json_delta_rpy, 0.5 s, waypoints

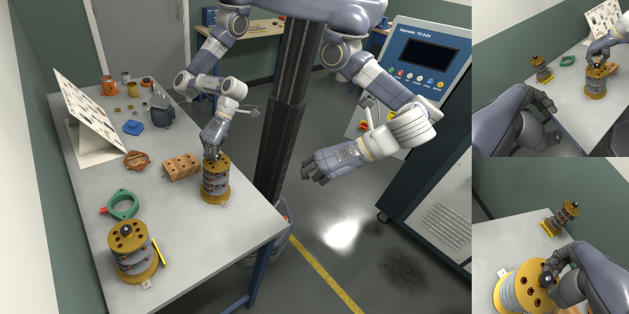R 424 -2 1016, 0 0 -100, 100 5 0, 10, tips 4 35 122, 25 61 125, 5 58 123, -10 43 56, -22 42 51. L 423 329 1151, -22 -26 -94, -77 64 0, 28, tips 15 -25 125, 24 -68 126, 6 -69 126, -10 -40 66, -22 -39 60. Base. Camera 958 415 1613, -64 -40 -66, -59 81 8

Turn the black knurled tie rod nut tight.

{"right": {"position": {"x": -2.7, "y": 4.2, "z": 1.4}, "rotation": {"roll": 0.0, "pitch": 0.0, "yaw": -2.7}, "grip": 0.00, "thumb": {"thumb_x": 13.7, "thumb_y": 30.1, "thumb_z": -12.6}, "index": {"index_x": -4.0, "index_y": -16.9, "index_z": -5.8}, "middle": {"middle_x": 0.2, "middle_y": -13.0, "middle_z": -5.0}, "ring": {"ring_x": -0.2, "ring_y": -0.1, "ring_z": 0.0}, "little": {"little_x": 0.6, "little_y": -0.7, "little_z": 0.3}}, "left": {"position": {"x": -0.6, "y": 0.0, "z": 0.1}, "rotation": {"roll": -0.1, "pitch": 0.0, "yaw": 0.0}, "thumb": {"thumb_x": 0.1, "thumb_y": 0.4, "thumb_z": 0.1}, "index": {"index_x": 0.0, "index_y": -0.4, "index_z": 0.0}, "middle": {"middle_x": 0.0, "middle_y": -0.5, "middle_z": 0.0}, "ring": {"ring_x": 0.0, "ring_y": 0.0, "ring_z": -0.1}, "little": {"little_x": 0.3, "little_y": 0.0, "little_z": 0.0}}}
